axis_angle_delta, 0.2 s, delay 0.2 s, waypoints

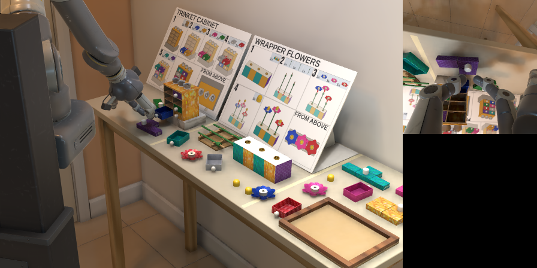R 613 -50 853, 45 -28 -85, 52 85 0, 14, tips 0 -19 175, 30 125 157, 0 18 178, -30 124 157. Base. Camera -1094 -684 1680, 86 23 -45, 25 -97 -2

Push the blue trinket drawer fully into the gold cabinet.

position: 1.9 -1.6 -0.5; rotation: 0.75 0.38 -0.54 0.4; gripper: 1.4; thumb: 0.0 0.0 0.0; index: 0.0 0.0 0.0; middle: 0.0 0.0 0.0; ring: 0.0 0.0 0.0
base: 0.0 0.0 0.1
